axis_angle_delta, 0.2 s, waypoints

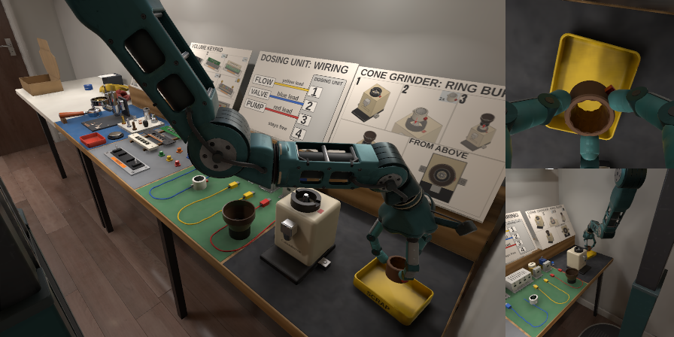R 464 -331 893, 1 -12 -99, -94 34 -5, 40, tips 0 -28 152, 24 14 152, -25 14 151. Base. Camera -36 -449 1355, 58 65 -49, 75 -67 -1

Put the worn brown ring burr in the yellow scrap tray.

position: 0.0 0.0 -2.2; gripper: 2.5; thumb: 0.0 1.5 -0.6; index: -1.8 -1.1 -0.9; middle: 1.7 -1.2 -0.8
base: 0.0 0.0 0.0
